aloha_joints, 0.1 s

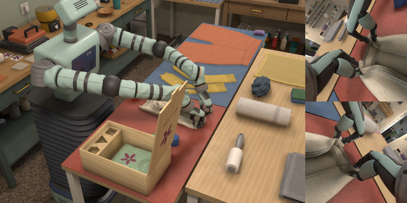R joints 99 7 -99 27 113 -49 32, 684 51 14, -4 -2 -100, 91 41 -4, 0, tips 12 30 104, 16 42 105, 4 42 105. L joints 76 37 -57 58 87 -67 25, 684 148 14, -6 3 -100, -89 46 7, 0, tips 13 -28 106, 21 -41 105, 1 -42 106. Torso joints 218. Base. Camera 1076 -1083 1004, -39 71 -58, 89 46 -3
[1.332, 0.647, -0.987, 1.004, 1.527, -1.161, 0.428, 0.01, 0.013, -0.028, 0.106, 0.021, -0.041, 0.105, 0.001, -0.042, 0.106, 1.721, 0.130, -1.725, 0.480, 1.977, -0.851, 0.551, 0.00, 0.012, 0.030, 0.104, 0.016, 0.042, 0.105, 0.004, 0.042, 0.105, 0.218, 0.000, 0.000, 0.000]

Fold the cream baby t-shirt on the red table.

[1.330, 0.644, -0.986, 0.996, 1.526, -1.155, 0.421, 0.00, 0.015, -0.054, 0.096, 0.016, -0.026, 0.098, 0.004, -0.034, 0.102, 1.715, 0.118, -1.719, 0.457, 1.981, -0.851, 0.535, 0.00, 0.015, 0.050, 0.097, 0.016, 0.030, 0.099, 0.004, 0.037, 0.102, 0.218, 0.000, 0.000, 0.000]
